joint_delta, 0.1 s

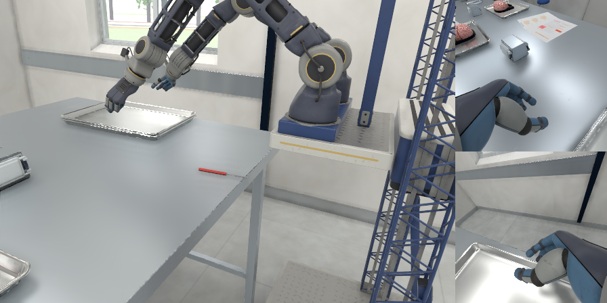R joints -6 57 7 82 86 -31 21, 915 -77 129, 77 29 -57, 9 -93 -35, 15, tips 12 20 105, 13 58 105, 5 36 63, -8 34 56. L joints 13 41 -6 102 137 -2 -58, 787 313 147, 51 -37 -78, -18 -93 33, 16, tips 12 -19 105, 13 -59 105, 5 -36 63, -9 -34 56. Torso joints 672. Camera 38 1111 436, 37 -84 -38, -91 -42 4

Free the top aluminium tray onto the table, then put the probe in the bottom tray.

R523536548427623476325500t500500499i500500500m500500500r500500500 L445560484415519448550499t500500500i500500500m500500500r500500500
